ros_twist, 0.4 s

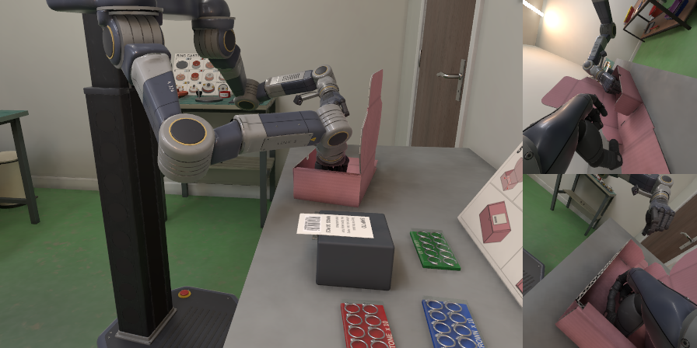R 457 -32 795, -1 10 -100, -10 99 10, 0, tips 17 40 102, 20 51 104, 6 45 63, -10 43 56, -22 41 51. L 458 205 890, 44 -32 -84, 5 94 -33, 30, tips 16 -16 107, 16 -78 108, 6 -44 74, -10 -40 66, -22 -39 60. Base. Camera 587 -973 1158, -28 91 -32, 96 29 -1

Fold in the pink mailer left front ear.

right_twist: {linear: {x: 0.003, y: 0.006, z: 0.020}, angular: {x: 0.04, y: 0.00, z: 0.00}}
right_gripper: {position: 0.000}
right_thumb: {thumb_x: -0.001, thumb_y: 0.003, thumb_z: -0.002}
right_index: {index_x: 0.001, index_y: -0.003, index_z: -0.002}
right_middle: {middle_x: 0.000, middle_y: 0.000, middle_z: 0.000}
right_ring: {ring_x: 0.000, ring_y: 0.000, ring_z: 0.000}
right_little: {little_x: 0.000, little_y: 0.000, little_z: 0.000}
left_twist: {linear: {x: 0.112, y: 0.017, z: -0.048}, angular: {x: -0.11, y: 0.31, z: -0.25}}
left_gripper: {position: 0.030}
left_thumb: {thumb_x: 0.000, thumb_y: 0.000, thumb_z: 0.000}
left_index: {index_x: 0.000, index_y: 0.000, index_z: 0.000}
left_middle: {middle_x: 0.000, middle_y: 0.000, middle_z: 0.000}
left_ring: {ring_x: 0.000, ring_y: 0.000, ring_z: 0.000}
left_little: {little_x: 0.000, little_y: 0.000, little_z: 0.000}
cmd_vel: {linear: {x: 0.000, y: 0.000}, angular: {z: 0.000}}
